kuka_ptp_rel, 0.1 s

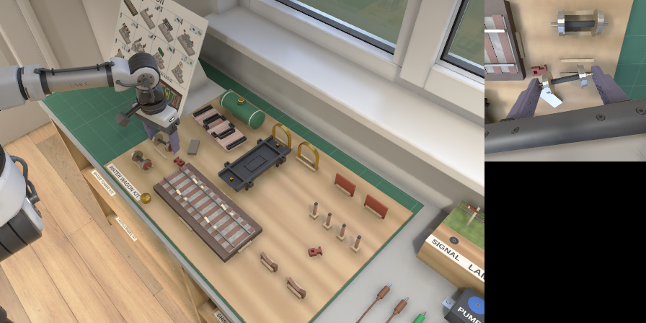R joints -79 87 99 112 -84 -82 -37, 658 176 67, 0 0 -100, -5 100 0, 75. Torso joints 644. Base. Camera 236 -476 817, 49 44 -75, 62 -78 -5

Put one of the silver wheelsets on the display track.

PTP_REL {A1 0.52, A2 -0.16, A3 -0.29, A4 1.86, A5 0.29, A6 -0.49, A7 -6.50}
GRIP(72.0)
SET_torso({t1 3.1})
